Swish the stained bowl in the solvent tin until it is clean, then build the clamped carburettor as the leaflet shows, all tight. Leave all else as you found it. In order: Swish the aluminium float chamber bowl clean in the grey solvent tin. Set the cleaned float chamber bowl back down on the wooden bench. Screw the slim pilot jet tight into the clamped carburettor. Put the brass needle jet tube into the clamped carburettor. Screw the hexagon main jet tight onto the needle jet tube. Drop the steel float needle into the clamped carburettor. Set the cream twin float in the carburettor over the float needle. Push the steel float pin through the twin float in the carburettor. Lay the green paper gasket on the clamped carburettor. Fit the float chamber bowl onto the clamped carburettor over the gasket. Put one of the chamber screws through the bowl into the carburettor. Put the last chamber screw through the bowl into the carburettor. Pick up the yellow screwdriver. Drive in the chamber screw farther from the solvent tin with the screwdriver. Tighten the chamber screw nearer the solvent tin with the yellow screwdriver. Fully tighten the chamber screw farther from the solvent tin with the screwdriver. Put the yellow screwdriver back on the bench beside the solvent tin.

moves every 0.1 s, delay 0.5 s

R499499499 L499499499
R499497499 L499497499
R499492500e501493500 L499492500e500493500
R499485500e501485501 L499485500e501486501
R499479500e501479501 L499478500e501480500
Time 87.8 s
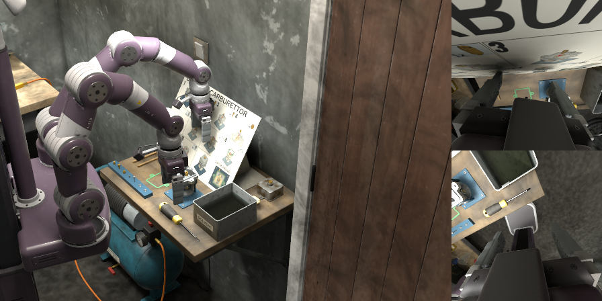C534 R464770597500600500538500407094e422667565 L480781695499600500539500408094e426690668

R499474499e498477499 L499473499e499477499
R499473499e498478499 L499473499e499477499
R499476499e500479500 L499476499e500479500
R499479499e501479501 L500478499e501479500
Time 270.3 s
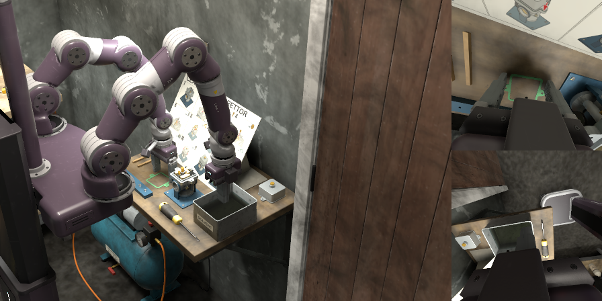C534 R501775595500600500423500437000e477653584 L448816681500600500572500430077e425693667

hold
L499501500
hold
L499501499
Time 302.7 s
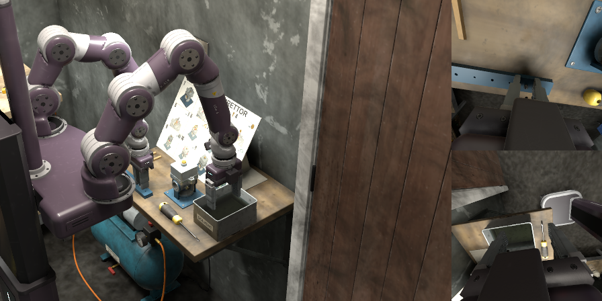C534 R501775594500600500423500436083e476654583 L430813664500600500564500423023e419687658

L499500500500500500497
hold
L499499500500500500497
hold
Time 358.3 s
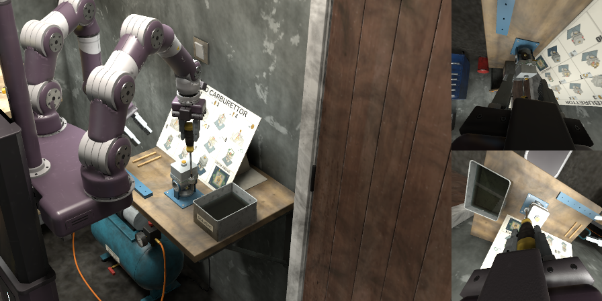C534 R475755646500600500402500520031e450651601 L434772672567569473556478580050e391663680

R500499498500440500500
R500499498500440500500
R500499499500440500500
R499499499500440499500
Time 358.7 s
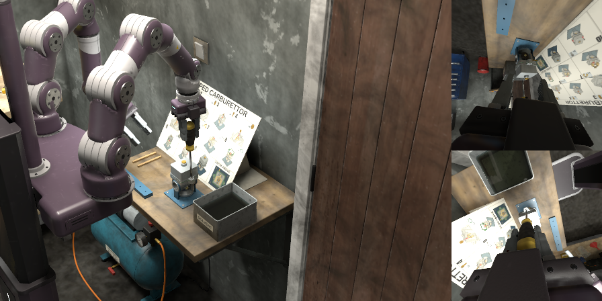C534 R474755646500600500419500441031e450650601 L434772672567569473556478580050e391663680

R499499498500440499500
R499499498500439500500
R500499498500439500500
R500499499500440500500
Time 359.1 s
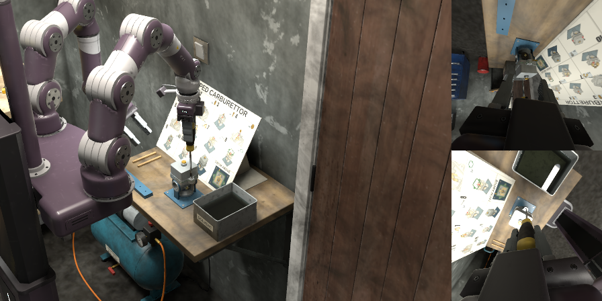C534 R474755646500600500493500400031e450650601 L434772672567569473556478580050e391663680

R500499499500440499500
R500499498500440499500
R500499498500440500500
R500499498500440500500
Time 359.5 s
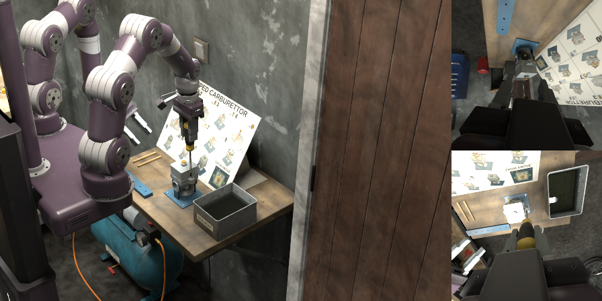C534 R474755646500600500572500431031e450650601 L434772672567569473556477580050e391663680

R500499499500440499500
R500499499500440499500
R500499499500440500500
R500499499500443500500
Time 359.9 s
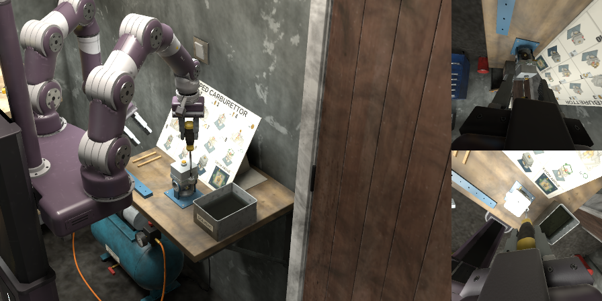C534 R474755646500600500599500511031e450650601 L434772672567569473556478580050e391663680

R500499499500463499500
hold
R499499498500498500500
hold
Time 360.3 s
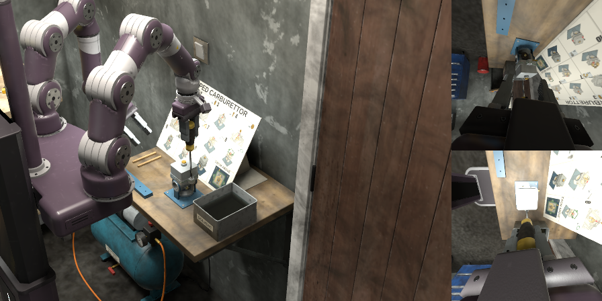C534 R474755646500600500556500583031e450650601 L434772672567569473556478580050e391663680

R500499499
R500500499
R500501499500505500500
R500503499500511500500
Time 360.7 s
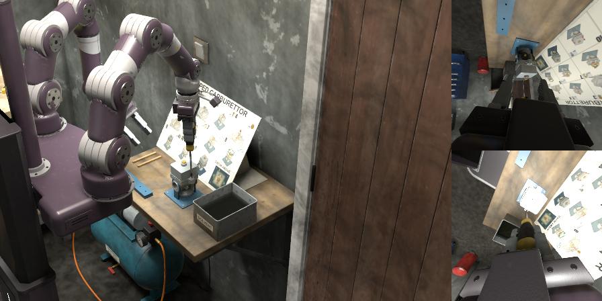C534 R475755646500600500516500599031e450650601 L434772672567569473556478580050e391663680

R500504500501514500500
R499504499501518500500
R499503498500533500500
R499503498500550501500
